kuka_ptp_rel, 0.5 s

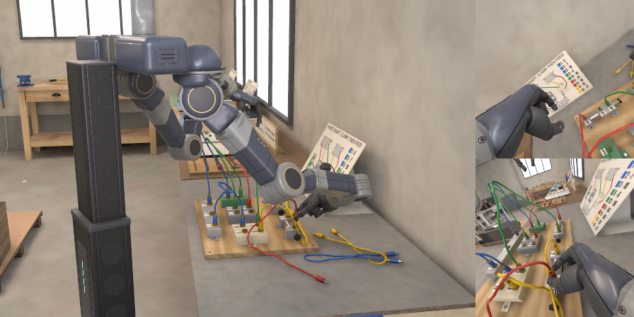R joints 24 44 -45 37 88 -88 -43, 481 -94 945, -63 44 -64, 59 80 -4, 2, tips 14 34 125, 16 58 126, 7 46 63, -10 44 55, -22 42 51. L joints 13 42 11 97 25 -104 -34, 549 266 1173, 13 -6 -99, -90 42 -14, 14, tips 15 -27 124, 15 -68 126, 7 -44 74, -10 -41 65, -21 -39 59. Torso joints 742. Base. Camera -505 -1318 1524, 51 82 -25, 85 -53 -1

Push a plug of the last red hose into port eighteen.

R: PTP_REL {A1 -0.89, A2 0.04, A3 0.75, A4 -2.74, A5 0.71, A6 0.31, A7 -2.78}
R: GRIP(0.0)
R: SET_thumb({thumb_x -0.6, thumb_y -4.9, thumb_z 2.1})
R: SET_index({index_x -0.9, index_y 4.0, index_z 1.9})
L: GRIP(14.2)
